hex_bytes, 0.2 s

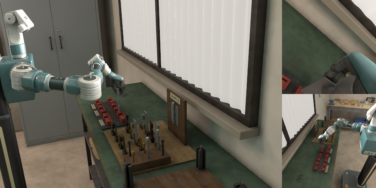R -164 552 1647, 3 100 -3, 94 -2 33, 0, tips 15 40 124, 24 54 126, 6 53 125, -10 42 56, -22 41 51. Base. Camera 1490, -2 33 95, 100 6 0

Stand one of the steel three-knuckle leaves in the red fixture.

7E78148397E98107F1FFF800800800800800800800800800800800800800800800800800800
